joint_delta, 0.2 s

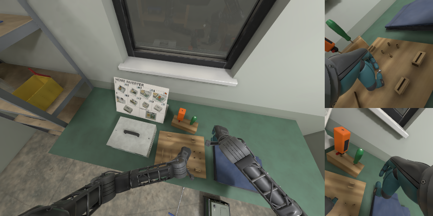R joints 14 49 -33 130 18 -86 58, 457 -230 214, 0 0 -100, 98 -17 0, 10, tips 17 30 106, 18 65 107, 7 44 74, -10 40 66. L joints 12 7 -68 90 -15 -64 52, 359 -117 8, 1 -1 -100, -93 38 -1, 7, tips 18 -31 106, 18 -63 108, 7 -43 74, -10 -40 66. Torso joints 478. Base. Head 11 59. Camera 227 13 827, 51 10 -86, 20 -98 0

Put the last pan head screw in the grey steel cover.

R500500500500500500500499t500500500i500500500m500499500r500500500 L500500500500500500500494t500495500i501505500m500500500r500500500 E500500
